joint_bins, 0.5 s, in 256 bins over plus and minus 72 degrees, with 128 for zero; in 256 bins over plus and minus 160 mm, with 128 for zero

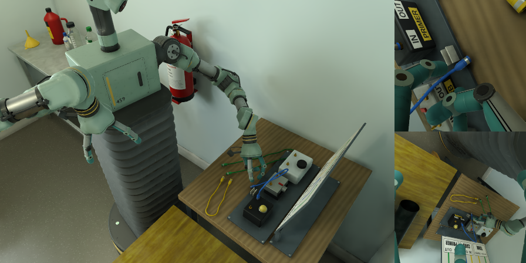R joints 124 51 -92 118 -83 113 111, 338 -185 1277, -15 22 -96, -20 95 25, 142, tips 0 -82 147, 71 41 147, -71 41 147. L joints 12 49 -28 105 68 -61 50, 498 290 851, 52 -33 -79, -86 -18 -49, 38, tips 0 -29 102, 23 -13 146, -23 -13 147. Torso joints 470. Base. Camera 1003 -361 1890, -58 43 -69, 63 78 -4

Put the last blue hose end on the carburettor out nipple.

128 128 128 128 128 128 128 255 128 128 128 128 128 128 128 128 128 129 124 127 123 124 132 123 68 128 128 128 128 128 128 128 128 128 128 128 128 128
